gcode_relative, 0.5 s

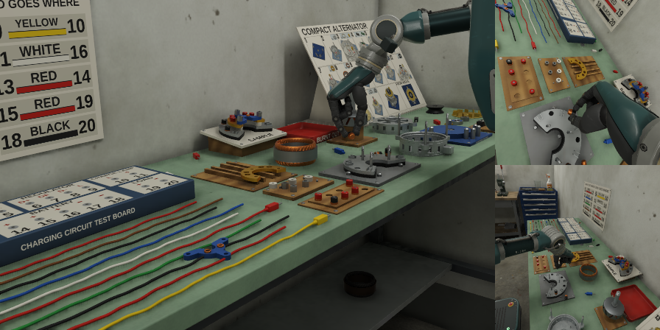R 517 -265 90, -16 1 -99, 75 65 -11, 1, tips 16 36 124, 16 59 125, 7 45 63, -10 42 56, -22 42 51. Base. Camera -178 815 368, 66 -71 -27, -74 -67 -4

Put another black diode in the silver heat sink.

G91 G1 X9.8 Y14.8 Z-0.3 A-22.5 B-12.5 C-11.6 S0.2
M100 (ring) 0.4 2.4 -1.0
